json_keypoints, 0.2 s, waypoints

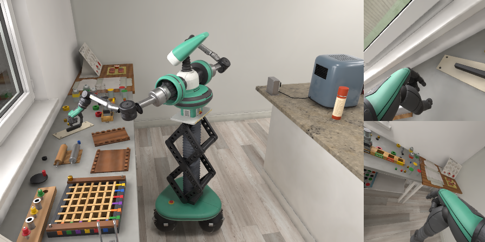R 320 -396 332, 1 0 -100, 99 17 1, 72, tips 15 -12 123, 15 105 124, 7 44 75, -10 40 66, -21 39 60. L 525 559 109, -1 0 -100, -59 -81 0, 21, tips 15 -22 124, 15 -73 126, 6 -43 74, -10 -40 66, -21 -39 59. Base. Camera -919 1645 962, 46 -77 -44, -86 -51 -1
{"right": {"points": [319.0, -396.6, 452.0, 274.6, -404.0, 331.6, 365.2, -388.2, 332.4], "thumb": [15.1, -12.3, 123.0], "index": [15.0, 105.4, 123.6], "middle": [6.6, 43.9, 74.8], "ring": [-9.6, 40.1, 66.2], "little": [-21.3, 39.1, 59.8]}, "left": {"points": [526.0, 559.0, 229.4, 513.0, 542.4, 109.5, 537.3, 575.9, 109.4], "thumb": [15.0, -21.7, 124.0], "index": [15.3, -72.7, 125.5], "middle": [6.2, -43.4, 74.3], "ring": [-9.8, -40.0, 65.9], "little": [-21.3, -39.4, 59.1]}, "base": [0.0, 0.0, 0.000]}

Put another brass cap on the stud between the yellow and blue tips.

{"right": {"points": [317.7, -399.1, 451.7, 273.6, -406.2, 331.3, 363.8, -390.4, 332.2], "thumb": [14.9, -12.0, 123.1], "index": [14.8, 105.7, 124.2], "middle": [6.6, 43.9, 74.7], "ring": [-9.6, 40.1, 66.0], "little": [-21.1, 38.6, 60.3]}, "left": {"points": [524.8, 556.7, 231.1, 512.1, 540.5, 111.1, 536.3, 574.0, 111.1], "thumb": [15.0, -21.1, 124.2], "index": [15.2, -72.6, 125.5], "middle": [6.2, -44.0, 74.0], "ring": [-9.8, -40.2, 65.6], "little": [-21.5, -39.8, 58.6]}, "base": [8.4, -44.6, -0.121]}
